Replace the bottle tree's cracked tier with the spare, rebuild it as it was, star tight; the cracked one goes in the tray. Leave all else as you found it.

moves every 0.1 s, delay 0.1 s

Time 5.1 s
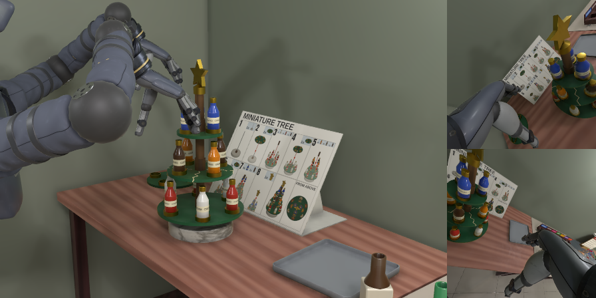C515 R468570547500600500595500530096t515488623i521606624m504606625r487607622l472604602e451544462 L453563653500600500405500470096t515512623i521394624m504394625r487393622l472396602e374556687

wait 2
Li501500500r500511501l500502501
Li502500500m501500500r500542494l502524507
Li502500500m502500500r502563467l506554496
Lr503549448l507560468
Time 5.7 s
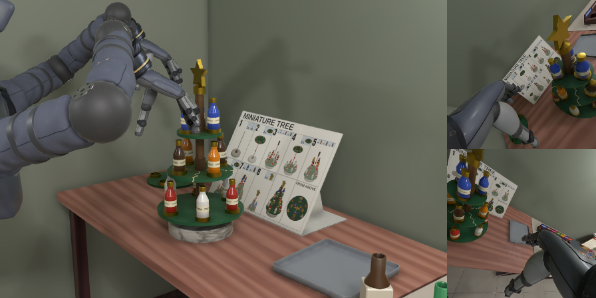C515 R468570547500600500595500530096t515488623i521606624m504606625r487607622l472604602e451544462 L453563653500600500405500470096t515512623i523395624m505394625r487425619l473413608e374556687

Ll504536455
Ll501509466
Ll500499488
Lr500499495l501500495
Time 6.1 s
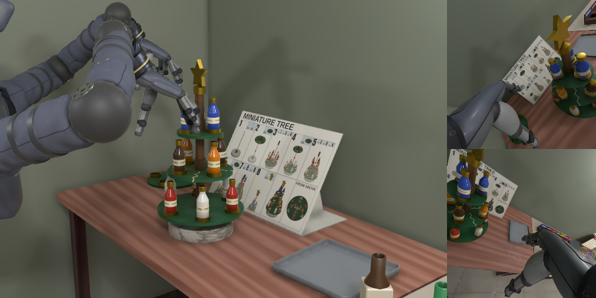C515 R468570547500600500595500530096t515488623i521606624m504606625r487607622l472604602e451544462 L453563653500600500405500470096t515512623i523394624m506394625r490461571l478462565e374556687

R500498500 L500498500l501499497
R500493500e500494500 L500493500l500499497e500494500
R500487500e500487500 L500487500e500487500
R499481500e500481500 L499481500e500481500
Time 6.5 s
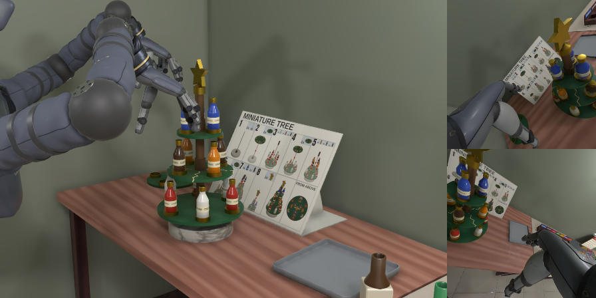C515 R468568547500600500595500530096t515488623i521606624m504606625r487607622l472604602e451543462 L453561653500600500405500470096t515512623i523394624m506394625r490460566l479461560e374555686

R499477500e500478500 L499477500e501478500
R500473500e500476501 L500473500e502476499
R500476500e500477500 L500476500e501477500
R500478500e500478500 L500478500e500478500
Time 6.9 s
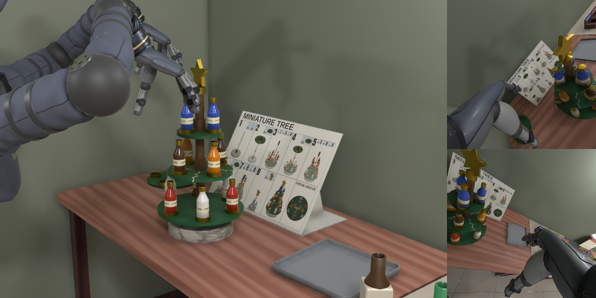C515 R468558547500600500595500530096t515488623i521606624m504606625r487607622l472604602e451534462 L453550653500600500405500470096t515512623i523394624m506394625r490460566l478461560e374546686

R500479499e500479500 L500479500e500478500
R500478499e500479500 L500479500e500478500
R500479500e500479500 L500479500e500479500
R500480500e500479500 L499479500e500479500
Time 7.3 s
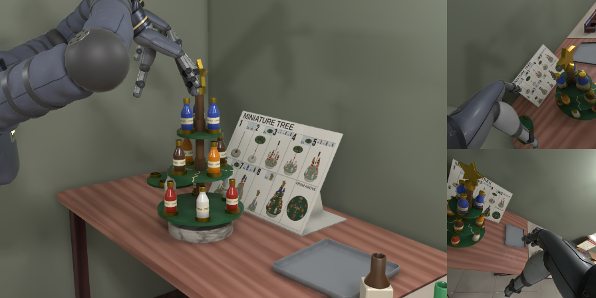C515 R468549547500600500595500530096t515488623i521606624m504606625r487607622l472604602e451525462 L453541653500600500405500470096t515512623i523394624m506394625r490460566l478461560e374537686

R500479500e500478500 L500478500e500478500
R500478500e500478500 L500478500e500478500
R500479500e500478500 L500479500e500479500
R500477500e500478500 L499478499e500478500
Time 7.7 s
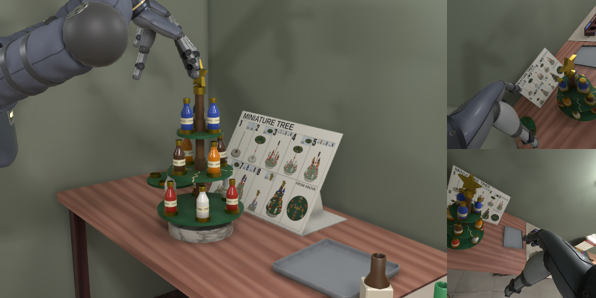C515 R468539547500600500595500530096t515488623i521606624m504606625r487607622l472604602e451515462 L453532653500600500405500470096t515512623i523394624m506394625r490460566l478461560e374527686

R500478500e500478500 L500479500e499478500
R499482500e500480499 L500482500e498480501
R499489500e500485499 L500489500e498485501
L500495500
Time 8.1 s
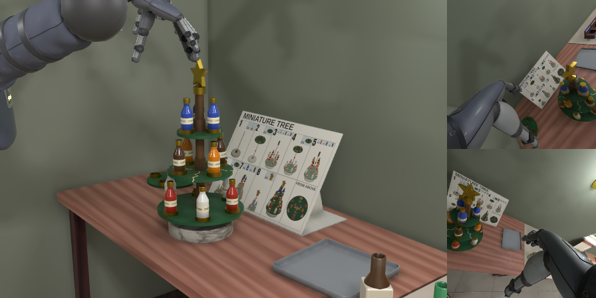C515 R468531547500600500595500530096t515488623i521606624m504606625r487607622l472604602e451506462 L453524653500600500405500470096t515512623i523394624m506394625r490460566l478461560e374518686

L500499500
hold
hold
hold
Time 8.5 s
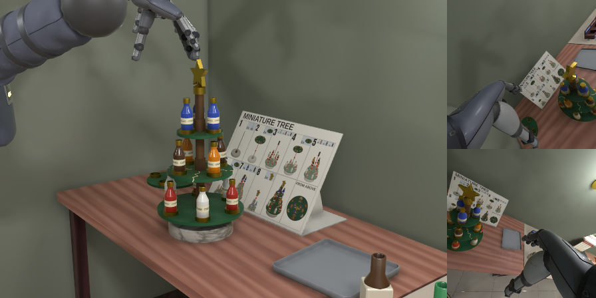C515 R468531547500600500595500530096t515488623i521606624m504606625r487607622l472604602e451504462 L453523653500600500405500470096t515512623i523394624m506394625r490460566l478461560e374516687

B501500500
B510500503
B524500508
B538500514
B545501516
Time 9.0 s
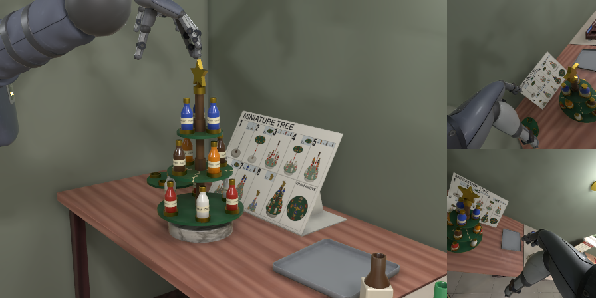C515 R469530548500600500595499530096t515488623i521606624m504606625r487607622l472604602e456504464 L454522654500600500405500470096t515512623i523394624m506394625r490460566l478461560e377516688

B543501516
B531500511
B515500504
hold
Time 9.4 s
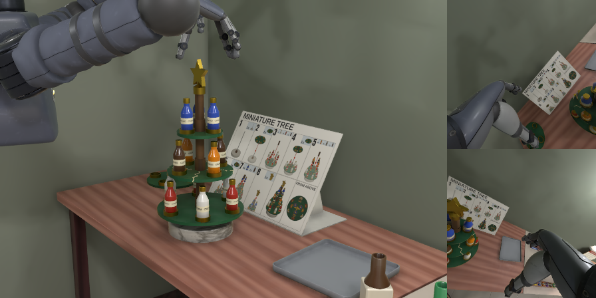C515 R491532562499600500594501535096t515488623i521606624m504606625r487607622l472604602e476504474 L471524667499600499406499465096t515512623i523394624m506394625r490460566l478461560e387516695

hold
hold
hold
hold
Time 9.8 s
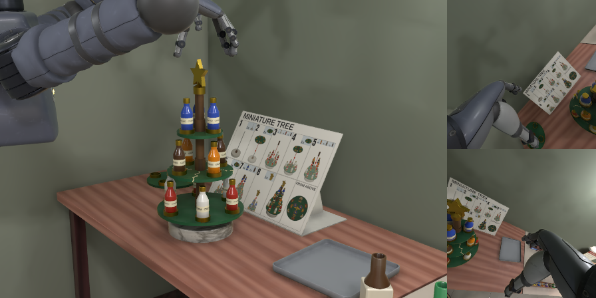C515 R488530560500600500594500535096t515488623i521606624m504606625r487607622l472604602e476504474 L468523665500600500406500465096t515512623i523394624m506394625r490460566l478461560e387516695

hold
hold
hold
hold
